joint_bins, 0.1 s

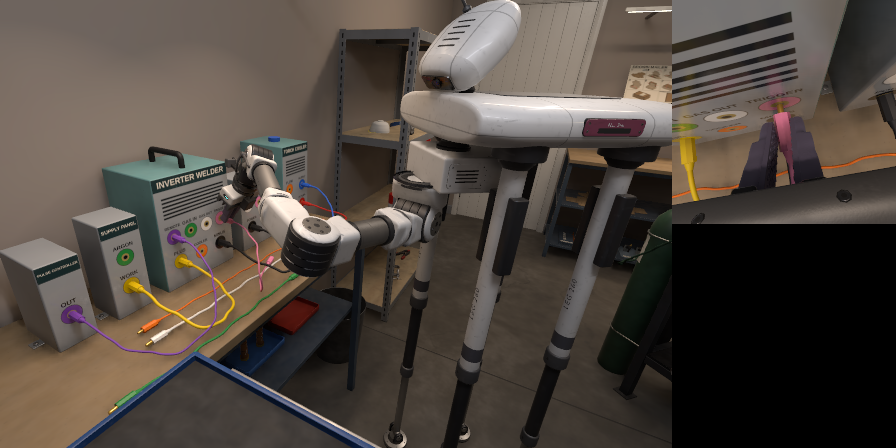R joints -40 95 74 119 99 75 -41, 718 -220 162, 42 -38 -82, -66 -75 0, 14. Torso joints 595. Base. Camera 610 783 558, -19 -90 -39, -98 19 3

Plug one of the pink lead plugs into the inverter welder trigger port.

128 128 128 128 128 128 128 1 128 128 128 128
